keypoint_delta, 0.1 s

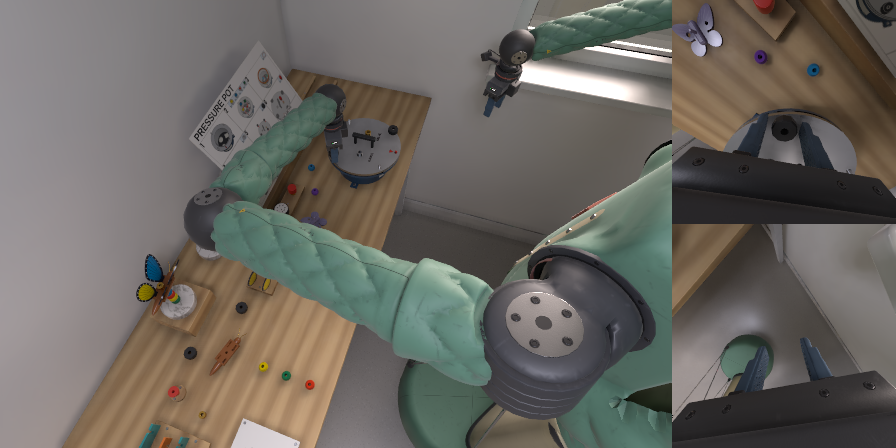R 448 897 927, 0 100 0, 71 1 71, 45. L -47 955 816, 0 100 0, -14 0 99, 44. Base. Camera 1073, -4 86 50, 100 4 0

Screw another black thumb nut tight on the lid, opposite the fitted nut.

R500500500500501501500500501 L501499501505501459493501538 B500500500
